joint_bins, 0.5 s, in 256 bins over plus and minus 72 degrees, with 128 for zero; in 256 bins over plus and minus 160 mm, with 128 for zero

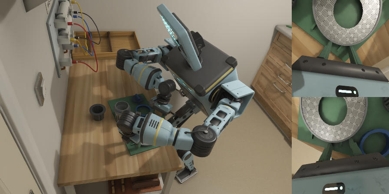R joints 133 5 -90 117 -100 88 90, 387 67 827, 27 10 -96, 38 -93 0, 52. L joints 131 27 -93 78 -71 95 -106, 562 138 826, -25 -10 -96, -38 93 0, 52. Torso joints 260. Base. Camera 905 688 1701, -43 -61 -66, -86 51 9

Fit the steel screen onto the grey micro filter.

132 128 134 127 135 132 126 121 132 128 131 127 131 133 129 121 128 128 128 128
